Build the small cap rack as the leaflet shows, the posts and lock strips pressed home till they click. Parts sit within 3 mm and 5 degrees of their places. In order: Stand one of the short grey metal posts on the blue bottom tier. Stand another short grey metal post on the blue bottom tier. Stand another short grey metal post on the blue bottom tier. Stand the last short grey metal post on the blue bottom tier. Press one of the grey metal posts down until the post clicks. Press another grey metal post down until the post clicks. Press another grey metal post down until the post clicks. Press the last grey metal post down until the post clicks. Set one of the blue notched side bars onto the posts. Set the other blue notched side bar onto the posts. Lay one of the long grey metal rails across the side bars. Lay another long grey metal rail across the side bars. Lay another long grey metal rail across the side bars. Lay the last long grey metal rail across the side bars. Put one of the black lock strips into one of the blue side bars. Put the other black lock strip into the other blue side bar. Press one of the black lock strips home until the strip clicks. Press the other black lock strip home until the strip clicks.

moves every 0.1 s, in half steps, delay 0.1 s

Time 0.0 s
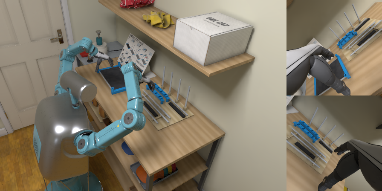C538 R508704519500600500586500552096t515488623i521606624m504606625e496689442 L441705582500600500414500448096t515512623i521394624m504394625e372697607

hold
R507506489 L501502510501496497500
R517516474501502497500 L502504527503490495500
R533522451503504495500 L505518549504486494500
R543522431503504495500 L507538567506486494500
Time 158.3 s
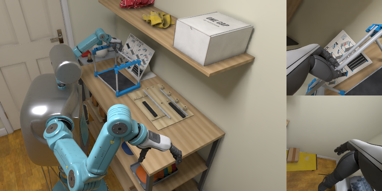C538 R519652361509600500600491499096t515488623i521606624m504606625e458669354 L459707654514598515423520439007t515467624i522445626m504445624e376699604

L500504500494506496500
L500504500495504497500
L500500500497502497500
hold
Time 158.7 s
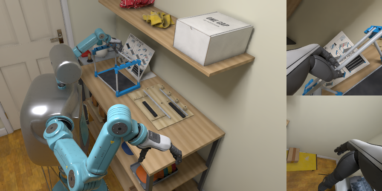C538 R519652361509600500600491499096t515488623i521606624m504606625e458669354 L459708654517598511422520441007t515467624i522445626m504445624e376700604

L500500500
hold
hold
L500504500
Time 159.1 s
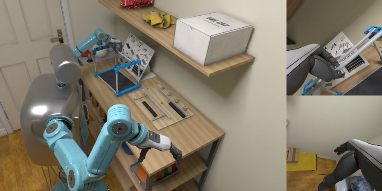C538 R519652361509600500600491499096t515488623i521606624m504606625e458669354 L459708654518598511422521441007t515467624i522445626m504445624e376700604

L500510500
L498516501
L498518501
L500516500
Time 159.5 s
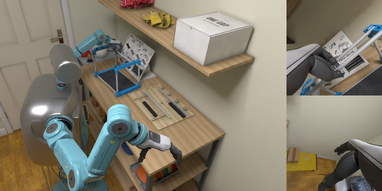C538 R519652361509600500600491499096t515488623i521606624m504606625e458669354 L459711654518598511422521441007t515467624i522445626m504445624e375701603

L500510500t500489497i499505498m500505498
L500506500t500496499i500502499m500502499
Lt500501500i500499500m500499500
Lt500501500i500499500
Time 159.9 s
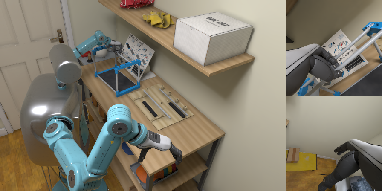C538 R519652361509600500600491499096t515488623i521606624m504606625e458669354 L459713654518598511422521441008t515468624i522445625m504445625e374701603

Lt500501500i500498500m500498500
Lt500502500i500497500m500497500
Lt500505500i500493500m500492500
Lt500505500i500492500
Lt500502500m500494501
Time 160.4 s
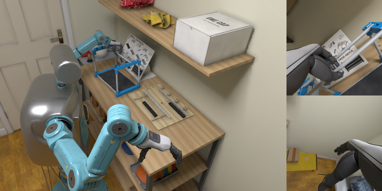C538 R519652361509600500600491499096t515488623i521606624m504606625e458669354 L459713654518598511422521441020t515473624i522438625m504438625e374701603

Lt500499500
Lt500498500
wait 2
L500478500t500498500i500501500m500501500
L501458497
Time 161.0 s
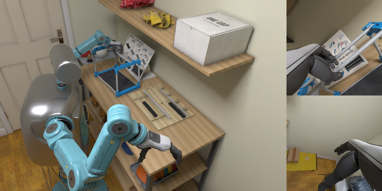C538 R519652361509600500600491499096t515488623i521606624m504606625e458669354 L459712654518598511422521441022t515472624i522435626m504435626e375701603

L511448488499500503500t500499500
L522450476497502503500
L540456455497502505500
L555466438497500505500
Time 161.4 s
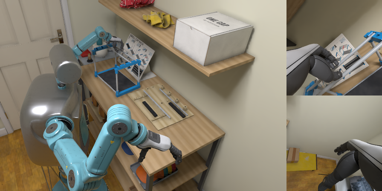C538 R519652361509600500600491499096t515488623i521606624m504606625e458669354 L462702651516598510421519441020t515471624i522436625m504436625e380694606

L564478426497500505500
L568488423497502505500
L570498425497502505500
L572508424497502503500
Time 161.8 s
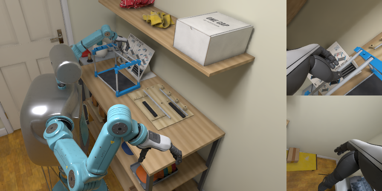C538 R519652361509600500600491499096t515488623i521606624m504606625e458669354 L475698635512599508420515441020t515471624i522436625m504436625e387686607

L573516426497502503500
L571524426497502503500
L569532429497502503500
L567536430497502503500e554464493
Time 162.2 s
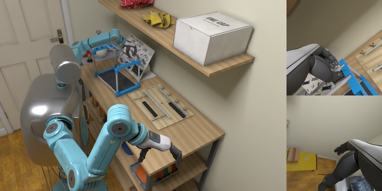C538 R519652361509600500600491499096t515488623i521606624m504606625e458669354 L490702620510599506419511442020t515471624i522436625m504436625e398680608

L566542432497502503500
L565546435497502503500
L564554437497504503500
L560558440
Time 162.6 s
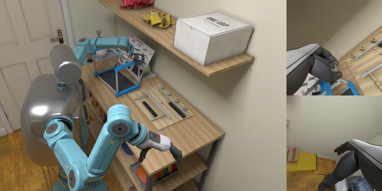C538 R519652361509600500600491499096t515488623i521606624m504606625e458669354 L504711605507600504418508443020t515471624i522436625m504436625e411673605

L559562441499502503500
L557566443499502503500
L556570446499502503500e569496473
L553574449498504501500
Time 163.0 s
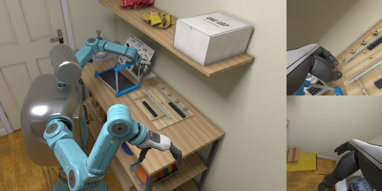C538 R519652361509600500600491499096t515488623i521606624m504606625e458669354 L515723594505600503417506444020t515471624i522436625m504436625e422673602

L550576452498504501500
L546580453499502503500
L545582456499502503500
L543584459499504503500
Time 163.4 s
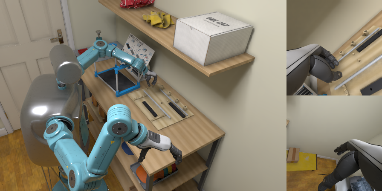C538 R519652361509600500600491499096t515488623i521606624m504606625e459669354 L527741583502600502416503446020t515471624i522436625m504436625e440677594

L541586464e555534461
L534586470498502501500e550536460
L524574477499502503500
L515556487499504503500
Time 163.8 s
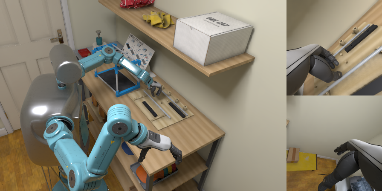C538 R519652361509600500600491499096t515488623i521606624m504606625e458669354 L534759575500600501415501447020t515471624i522436625m504436625e450685585

L506530494
hold
hold
hold
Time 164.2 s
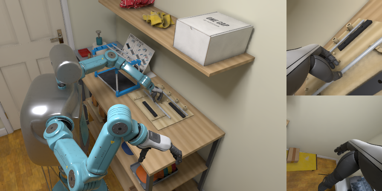C538 R519652361509600500600491499096t515488623i521606624m504606625e458669354 L536765574500600500414500449020t515471624i522436625m504436625e451687584

hold
L501508502
L501518502
L500532500
L500538500
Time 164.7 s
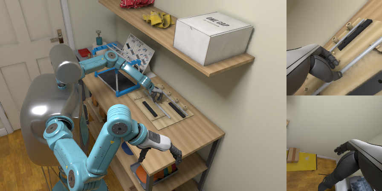C538 R519652361509600500600491499096t515488623i521606624m504606625e458669354 L536767574500600500414500449020t515471624i522436625m504436625e452689584

L502532499
L500520500
L500510500
hold
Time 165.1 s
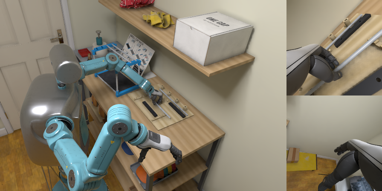C538 R519652361509600500600491499096t515488623i521606624m504606625e458669354 L536773574500600500414500449020t515471624i522436625m504436625e453692583

hold
Lt500497500i500503500m500503500
Lt500495500i500505500m500505500
Lt500495500i500506500m500506500
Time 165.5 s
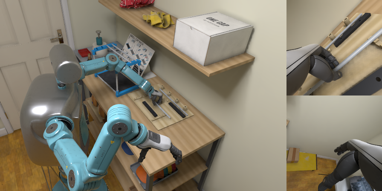C538 R519652361509600500600491499096t515488623i521606624m504606625e458669354 L536773574500600500414500449015t515468624i522438626m504438626e453692583

Lt500495500i500506500m500506500
Lt500497500i500506500m500506500
Lt500501500i500506500m500501500
Lt501493498i499504498m500502498
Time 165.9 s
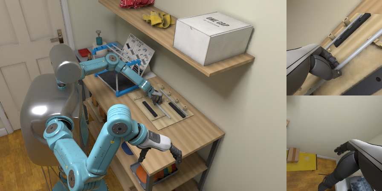C538 R519652361509600500600491499096t515488623i521606624m504606625e458669354 L536773574500600500414500449008t515467625i522444626m504443626e453692583

Lt501486496i499506497m500503498
L500498500t502481494i499508496m500505498
L500494500t502483494i499509496
L500488500i499511496m501507497
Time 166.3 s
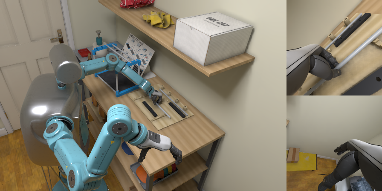C538 R519652361509600500600491499096t515488623i521606624m504606625e458669354 L536773574500600500414500449005t515464624i521444625m504443626e453692583

L500482500
L500476500
L500478500
L500484500e501488502
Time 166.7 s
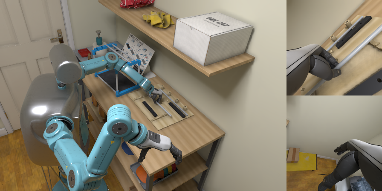C538 R519652361509600500600491499096t515488623i521606624m504606625e458669354 L536769574500600500414500449005t515464624i521444626m505444625e452690584

L500492500e502490499
hold
hold
hold
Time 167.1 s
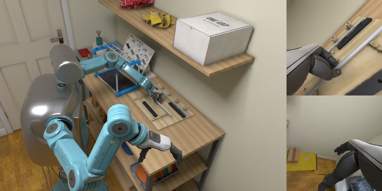C538 R519652361509600500600491499096t515488623i521606624m504606625e458669354 L536768574500600500414500449005t515464624i521444626m505444625e452688584

hold
L500474500
L500446500
L498418501
L497406503502498499500e483448512
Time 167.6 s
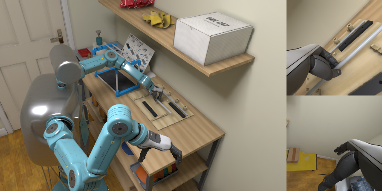C538 R519652361509600500600491499096t515488623i521606624m504606625e458669354 L536760574500600500414500449005t515464624i521444626m505444625e450684586

L497398503501498497500
L495396504
L489396506
L486396509502500499500
